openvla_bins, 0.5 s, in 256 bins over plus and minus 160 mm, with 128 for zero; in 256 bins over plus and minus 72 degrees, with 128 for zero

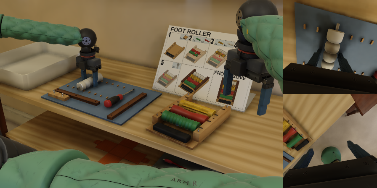R 259 14 790, 0 89 45, 47 39 -79, 110. L -237 -54 1440, 0 90 44, 84 24 -49, 54. Base. Camera 611, 0 -90 -44

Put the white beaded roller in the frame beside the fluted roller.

128 128 128 128 128 128 255 128 128 128 128 128 128 41 128 128 128
